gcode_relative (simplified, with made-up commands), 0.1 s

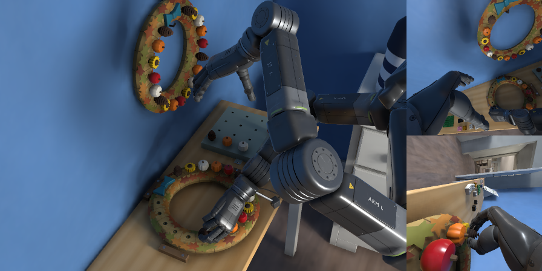R 546 74 66, 71 15 -69, -8 99 14, 21, tips 14 27 124, 24 62 125, 6 64 125, -10 43 56, -22 42 51. L 501 -12 480, 0 0 -100, -100 0 0, 96, tips 15 12 123, 21 -106 124, 4 -106 125, -13 -107 122, -28 -104 102. Base. Camera 315 853 1139, 21 -72 -66, -97 -23 -5

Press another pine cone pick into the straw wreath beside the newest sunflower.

T1 G91 G1 X-1.3 Y-0.3 Z4.0 A0.0 B0.0 C0.0 S21.8
T1 M100 (thumb) 0.2 -1.2 0.0
T2 G91 G1 X-0.5 Y-0.1 Z0.2
